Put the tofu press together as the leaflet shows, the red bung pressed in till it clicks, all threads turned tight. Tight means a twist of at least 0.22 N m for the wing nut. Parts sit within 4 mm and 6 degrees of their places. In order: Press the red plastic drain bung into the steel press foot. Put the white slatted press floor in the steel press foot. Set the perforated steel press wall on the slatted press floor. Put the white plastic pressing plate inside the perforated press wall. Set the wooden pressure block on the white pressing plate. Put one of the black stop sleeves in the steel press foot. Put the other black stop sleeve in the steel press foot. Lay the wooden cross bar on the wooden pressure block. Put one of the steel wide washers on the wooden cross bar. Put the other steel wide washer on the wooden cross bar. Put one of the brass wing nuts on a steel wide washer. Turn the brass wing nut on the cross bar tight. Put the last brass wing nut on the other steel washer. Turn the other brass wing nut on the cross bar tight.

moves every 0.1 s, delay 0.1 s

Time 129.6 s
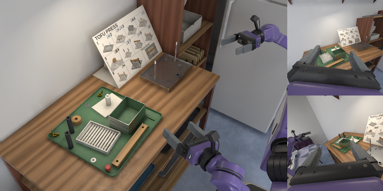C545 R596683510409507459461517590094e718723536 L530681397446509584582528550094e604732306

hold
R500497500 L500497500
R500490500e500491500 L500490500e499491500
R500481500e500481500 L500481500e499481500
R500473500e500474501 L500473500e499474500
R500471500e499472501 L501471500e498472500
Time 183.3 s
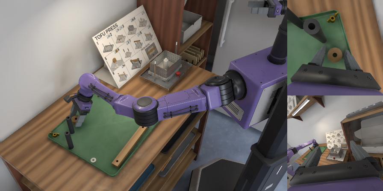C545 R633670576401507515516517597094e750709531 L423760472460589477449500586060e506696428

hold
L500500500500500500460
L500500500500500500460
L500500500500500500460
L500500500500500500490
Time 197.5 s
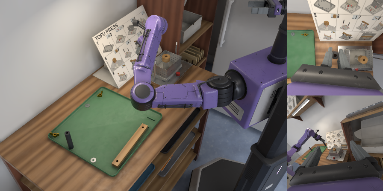C545 R633670576401507515516517597094e750709531 L502710541468589534573500568021e503692447

L549483549501509500500
L549483549501509500500
L549483548501510500500
L549484548501510500500e520489554
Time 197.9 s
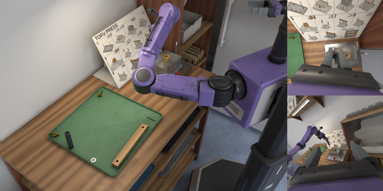C545 R634670576401507515516517597094e750709531 L518705558472589537580500560021e505689467

L548483548501509500500e525490555
L548484549501509500500
L548486549501509500500
L547492547501509500500
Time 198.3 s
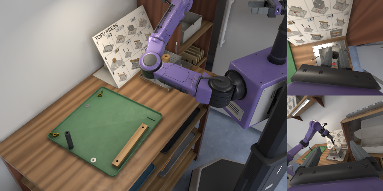C545 R633670576401507515516517597094e750709531 L537698577477589540587501550021e516684490

L536507536501507500500
L523520523501505500500
L509521511
L502513503
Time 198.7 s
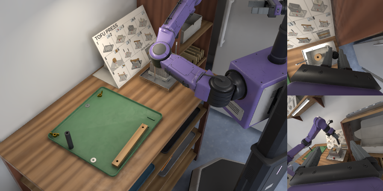C545 R634670576401507515516517597094e750709531 L549700588479589541590501544021e522684498

hold
hold
L500500500
hold
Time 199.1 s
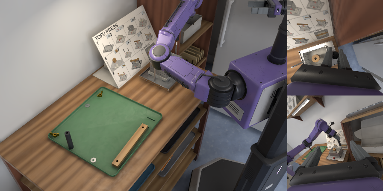C545 R633670576401507515516517597094e750709531 L549703589480588542590500543021e522686498

hold
hold
L499500500
hold
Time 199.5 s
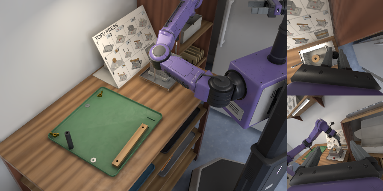C545 R634670576401507515516517597094e750709531 L549703589480588542590500543021e522686498

hold
L499504499
L500509499500500499500
L500511499
L500510500
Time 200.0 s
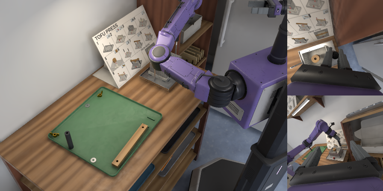C545 R634670576401507515516517597094e750709531 L549705589480589542590500543021e522687498

L500506500
hold
hold
hold
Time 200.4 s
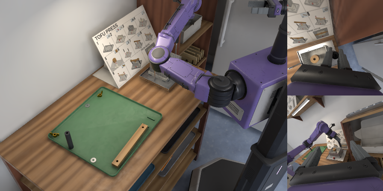C545 R634670576401507515516517597094e750709531 L549707589481589542590499543021e521689497

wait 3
L501499499
hold
hold
L500500500
hold
hold
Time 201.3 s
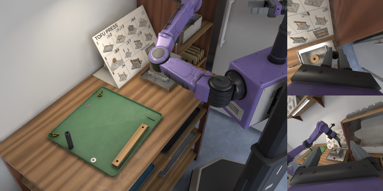C545 R634670576401507515516517597094e750709531 L549707589481589542590499543021e521689497

L500513500
L500526500
L500539500
L500544500e498529495
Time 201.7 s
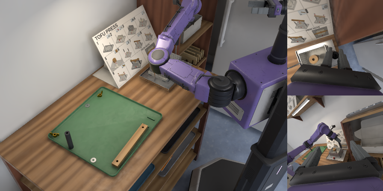C545 R634670576401507515516517597094e750709531 L549712589481589542590500543021e521691497

L500547500
L500547499
L500545499
L500543499
